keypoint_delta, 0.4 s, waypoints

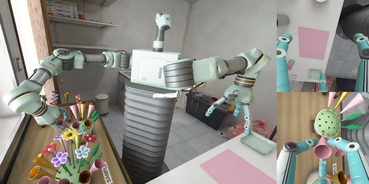R -348 401 537, 14 80 58, 99 -16 -2, 28, tips 0 -22 146, 18 10 146, -19 11 146. L 407 266 462, 0 100 0, -92 0 38, 142, tips 0 82 147, 71 -41 147, -71 -41 147. Base. Camera 591, 3 36 93, 100 -8 0

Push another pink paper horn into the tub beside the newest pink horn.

R501501501504500500495501500t500502500i498499500m502499500 L500500500 B500500500
